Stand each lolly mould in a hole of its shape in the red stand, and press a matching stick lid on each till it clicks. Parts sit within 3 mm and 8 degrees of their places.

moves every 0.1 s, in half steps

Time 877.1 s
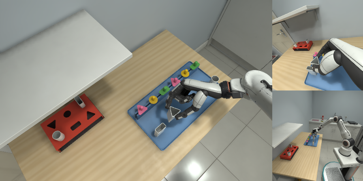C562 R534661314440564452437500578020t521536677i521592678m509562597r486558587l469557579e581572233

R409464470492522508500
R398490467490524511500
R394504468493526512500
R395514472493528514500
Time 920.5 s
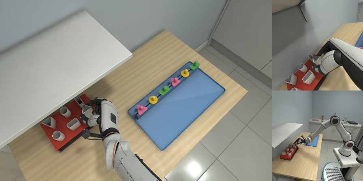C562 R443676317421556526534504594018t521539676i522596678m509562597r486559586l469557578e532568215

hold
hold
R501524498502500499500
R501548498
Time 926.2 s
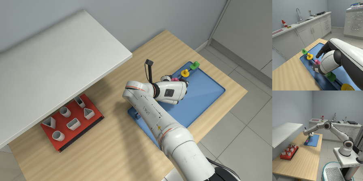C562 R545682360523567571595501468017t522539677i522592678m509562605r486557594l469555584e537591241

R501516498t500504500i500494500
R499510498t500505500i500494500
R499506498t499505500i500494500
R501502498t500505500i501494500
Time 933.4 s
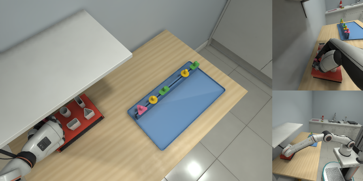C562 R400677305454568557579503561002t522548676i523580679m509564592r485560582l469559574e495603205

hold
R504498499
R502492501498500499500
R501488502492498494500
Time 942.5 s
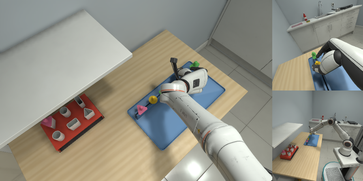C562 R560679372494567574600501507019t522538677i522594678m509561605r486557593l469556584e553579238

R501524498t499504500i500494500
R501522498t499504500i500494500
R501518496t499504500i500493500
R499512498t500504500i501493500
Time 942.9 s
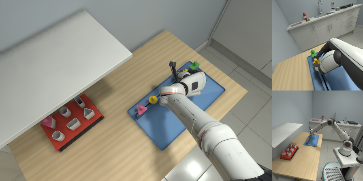C562 R560685372494567574600501507010t521543677i522587679m509561605r486557593l469556584e552581240

Rt500504500i501493500
Rt500505500i501493500
Rt500505500i501493500
Rt500502499i500496498
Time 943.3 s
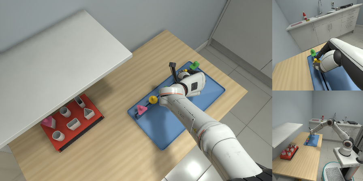C562 R560685372494567574600501507003t521547677i523580680m509561605r486557593l469556584e552582240

Rt501506498i501493497m500500497r499501498l501500498
Ri501494497m500499495r500500496l501501496
Rt501508498r500500496
Rm500500495r500500496l501501496
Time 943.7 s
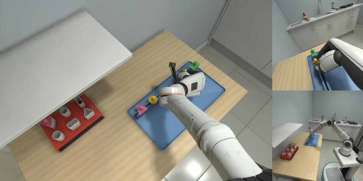C562 R560685372494567574600501507002t521546677i523579678m509561601r486557590l470556581e552582240

R501494496m500500495r500500496l500501497
R501478496m500500496r500501496l500501497
R501458498m500501497l500501497
R501430498m500501497r499502498
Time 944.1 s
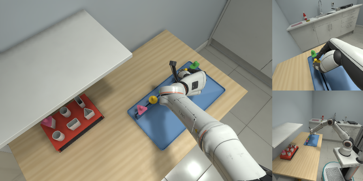C562 R560681372494567574600501507003t521546677i523579678m509561596r486558585l469558577e553580239

R501408496
R495394495i501494499m500501498r499502498l500500499
R485400492500498500500t501508498m500501498
R457418480502492499500r500501498l501500499
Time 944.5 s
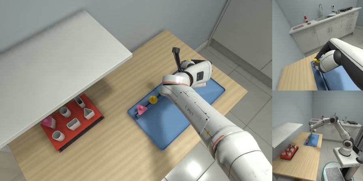C562 R559661372494567574600501508002t521547677i523579679m509563593r485560583l469558575e554571231

R429444467504488499500i501493498m500500499
R411474460506486500500
R406496459507484502500
R404506457507482502500
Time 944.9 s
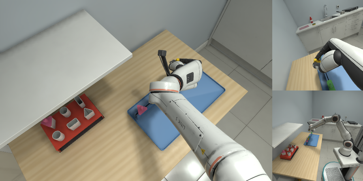C562 R541654364486564575598501518002t521547677i523578679m509563592r486560582l470558575e550565223

R404504457507484502500t501506499i500494498
R406504457505484503500t501507499
R406506459505482503500t501507498
R404506459505482503500
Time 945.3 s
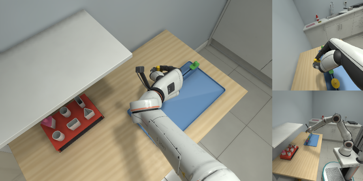C562 R519655356476561576596501529002t521547677i523579679m509563592r486560582l470558575e545563218

R404504457505484503500t501506498
R406502459505484503500i501495498m500500501
R406504459505482503500t501505499r500500501l500500501
R406506459505482505500t501506499m500500502
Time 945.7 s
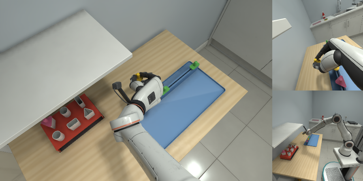C562 R498656347466557575591501540002t521547677i523579678m509563593r486560582l469558575e540563215

R406506457505482505500t501505499
R408504458505482503500i500496499m500499502r500499501l501499501
R409504460505482503500
R409504460503484505500t501506498i501494498r500500501
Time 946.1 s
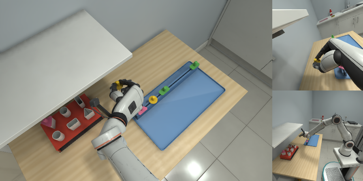C562 R477657339456554572586501552002t522547677i523579679m509562595r486559584l469557576e534565212

R404506459503484505500i501495499
R405504461505482505500t501505499
R409504460505482505500t500505499
R409504460503482505500i501494498
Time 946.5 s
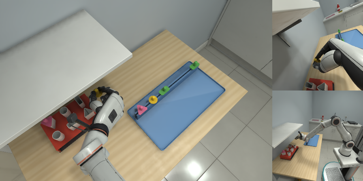C562 R455659330446550568579502561002t522547677i523579679m509562595r486559584l470557576e527568210

R406504459503482505500t501507499m500500499r500500499
R407506461503482505500t501506499
R407504463503484505500l500501499
R412504464503484505500t501507498i501493498m500501498r499501498
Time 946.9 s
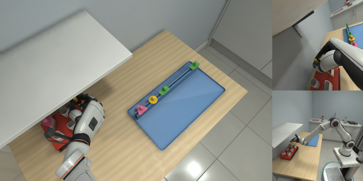C562 R434660321437546562571503570002t521548677i523579679m509562595r486559584l469557576e520572208

R422506465503484503500l500501499
R443508474503488503500m500501498
R465510485501492504500l501500499
R486508493501496502500
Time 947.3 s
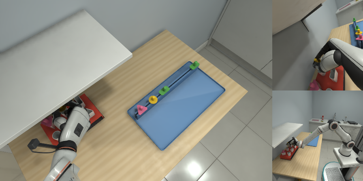C562 R420662316431543558565503576002t521548677i523579679m509564592r485560582l469558575e514576207

Rt501505498i501495498l501500500
Rt500504499i500496499m500499502r500500501l501499502
Rm500499503r500499502
Rt501505499r500499502l501499502
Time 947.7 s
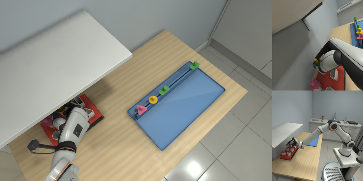C562 R419663315430543557564503576002t521547677i523579679m509563594r486559584l469557576e514576207

Rm500500502r500500502
R504498501
R505498503
hold
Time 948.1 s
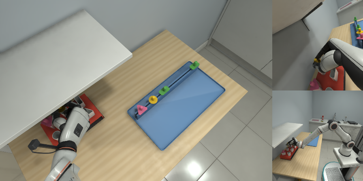C562 R420663316430543557564503576002t521547677i523579679m509563596r486559585l470557577e514576208

hold
hold
R497508503497500497500
R490518509494500493500
R487522512489500490500
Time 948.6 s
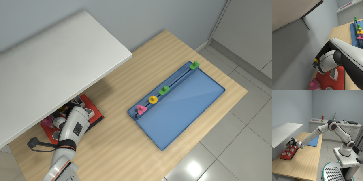C562 R418665317431546556565503576002t521547677i523579679m509563596r486559585l470557577e513578208

R489522511486500485500
R489520511485498481500
R489522511485498481500
R493530506
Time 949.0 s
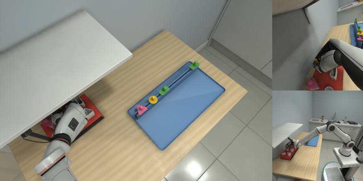C562 R416671319438560550564503576002t521547677i523579679m509563596r486559585l470557577e511582211

R500534500497500497500
R504530499
R502518499
R502512499
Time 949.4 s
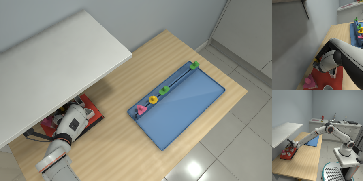C562 R415677319439562549564503576002t522547677i523579679m509563596r486559585l470557577e509585212

R502508499
hold
hold
R502512499
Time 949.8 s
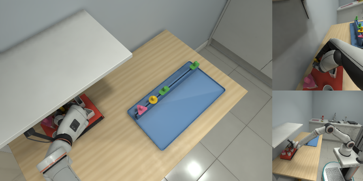C562 R415678319438561549564503576003t522547677i523579679m509563596r486559585l470557577e509586212

R501522498t499506498i501495498
R503532497i501494498m500500499r500500499
R501540498t498507498m500500498r500500498l500501499
R501546496i500493498m500500497r500501497l500501498
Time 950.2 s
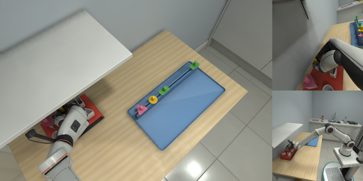C562 R415679319438560550564503576003t524546677i524577678m509563595r486559584l469558576e508587213

R501552496t498508498i500494498m500500497
Rr500501498
Rl500500499
hold
hold
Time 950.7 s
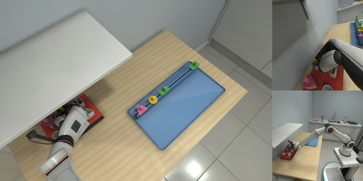C562 R416679319437559551564502577003t525545677i524577678m509563592r486560582l469558574e508587213

R499536496t499504499i500497499
R499520498t499500500i499500500
R500508500t500499500i500501500
R502496499t500498500i500502500
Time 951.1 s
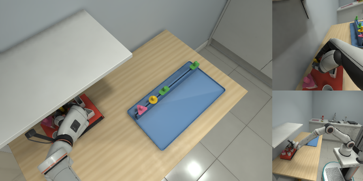C562 R415679319438561550564503576005t524544677i524577678m509563592r486560582l469558574e508586212

R504480499t501498500i500503500
R510460497t500497500i499503500
R538448488t499493500i498513500m500499504r500498504l500499502
R570452477t498488500i498517500m500497506r500497505l500499505
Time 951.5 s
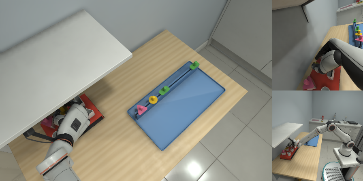C562 R421671317438562549564503576015t524538677i523587678m509562595r486559584l469557576e512580210

R592466473500502500500i498516500m500497506r500497505l501499504
R601482475499502498500t498495500i499509500m500498505r500497505
R609494481499502498500t498501500m500500503l501500502
R611498491499504498500m499500503r500500503l500500502
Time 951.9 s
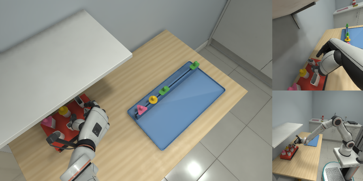C562 R443668313440562550566503576026t521532677i522599678m509560601r486555590l469557580e525567205

R610500500498504499500m499501503r500501502l500500502
R612502507497504497500r500501502l500500502
R614504515499506496500m500501502r500501502l500500502
R610508522499506498500m500501502r500501502l500500502
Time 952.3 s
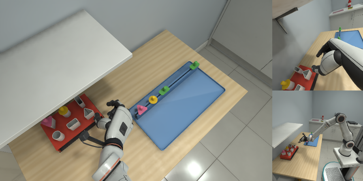C562 R467668315442563551568502573026t521533677i522600678m509560604r486557593l469557582e536559204

R605510530499506498500m500501502
R604512534499506496500m500502502l501499501
R605512536499506496500m500501501l501499501
R603512539499508496500l501499501
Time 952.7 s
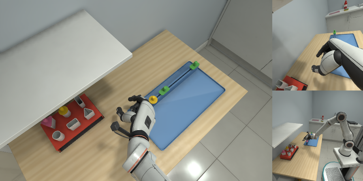C562 R489671323445565553570502571027t521533677i522600678m509562605r486557594l470556584e544557206

R602512539499508496500
R600514540499508498500
R597514538499506498500
R588512534499506496500
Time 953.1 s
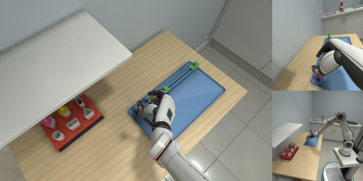C562 R510674331448566554573502568026t521533677i522600678m509562605r486557594l470556584e551557210

R567508528
R546504517499504498500
R522502506
hold
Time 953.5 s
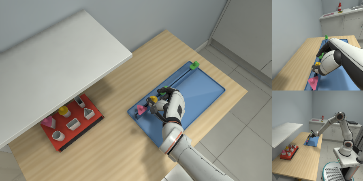C562 R519676335450567555574501567026t521533677i522600678m509562605r486557594l470556584e554558212

R499498498502502499500
R499498498
hold
Rt500504500i499497500
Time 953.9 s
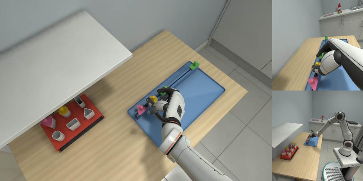C562 R519676335450567556575501566026t521533677i522600678m509562605r486557594l470556584e554558213

R500506500t500506500i499495500
R500514500t500506500i500495500
R499522498t500505500i500494500
R499524498t500505500i500494500
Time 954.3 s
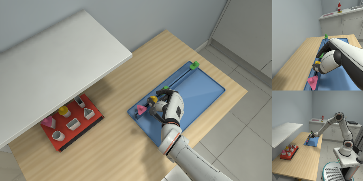C562 R519679335450567556575501566016t521541677i522594678m509561605r486557594l470556584e553559215

R499524498t500505500i500494500
R501522498t500505500i500494500
R501518498t500505500i501494500
R501514498t500505500i501494500
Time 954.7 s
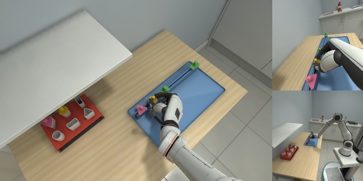C562 R519684335450567556575501566005t522547677i522586679m509562605r486557594l470556584e551561218

Rt500505500i501494500
Rt499506500i500494500
Rt500502499i500497499
Rt500505498i500494498m500500498r500500498l500500499
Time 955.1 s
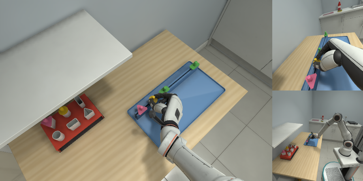C562 R519685335450567556575501566001t521549677i522582679m509562605r486557594l470556584e551562218

Rt501507497i501493497m500499495r500500496l501500496
Rt501508498i501493498r500500496
Rm500500495r500500496l501501496
Rm500500495r500500496l501501496
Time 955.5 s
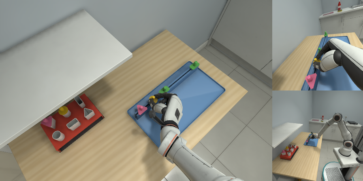C562 R519685335450567556575501566000t522550677i522582678m509561599r486557589l470556579e551562218

Rr500500496
Rm500500496r499501496l500501497
R499498498m500500496r499501497l500501497
hold
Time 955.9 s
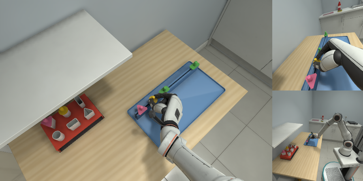C562 R519685335450567556575501566000t522550677i522582678m509562594r486557584l470558575e551562218

Rm500501497r500502498l500501498
hold
hold
R499480498m500501499r499502499
R499458498
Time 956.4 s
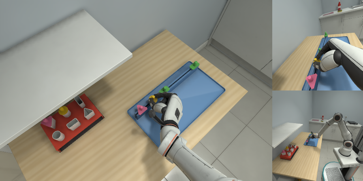C562 R518682335450566556575501566001t522550677i522582678m509563592r486560582l469559574e551561218

R501432498
R501412498
R497398497
R488398493
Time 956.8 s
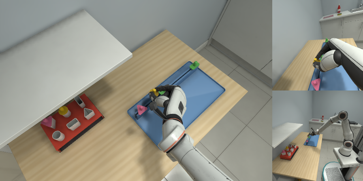C562 R518663334450566556575501566001t522550677i522582678m509564591r485560582l469559574e556554206

R460418482500494500500
R432440471500490500500
R414472463500490500500
R405490461500488500500
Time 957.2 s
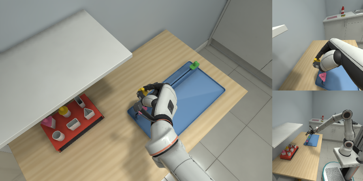C562 R503653328447567553571501571001t522550677i522582678m509564591r485560582l469559574e557551197

R404502459500488500500
R404502459501486502500
R404504459501486502500
R406502459501486502500
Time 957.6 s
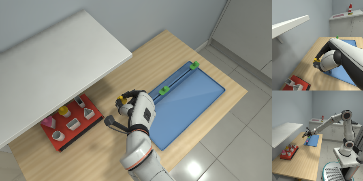C562 R482654319443567548564500577001t522550677i522582678m509564591r485560582l469559574e551552197

R406502459499488502500
R404502459498488501500
R405502461500486500500
R406502459501486502500
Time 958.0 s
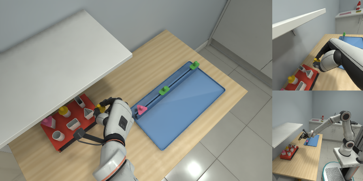C562 R460655311439567542557501582001t522550677i522582678m509564591r485560582l469559574e545554197

R406502459501486502500
R406502459501486502500
R407502461499486502500
R406502459499486502500
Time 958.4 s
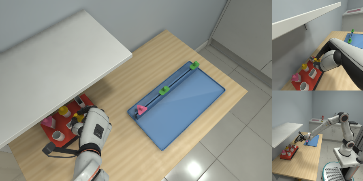C562 R439656302435566536549501587001t522550677i522582678m509564591r485560582l469559574e537557197

R406500459501488502500
R406502459500488500500
R411508462500488500500
R423516467501488502500
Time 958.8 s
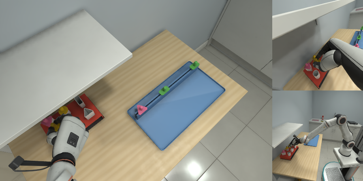C562 R419658293432567531542501591001t522550677i522582678m509564591r485560582l469559574e528561197

R451522478
R476522488499496502500
R493512498
hold
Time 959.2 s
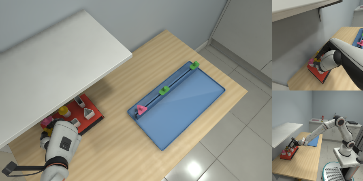C562 R413662291431566529540502592001t522550677i522582678m509564591r485560582l469559574e523565198

hold
R504498499
R504504499
R502534499
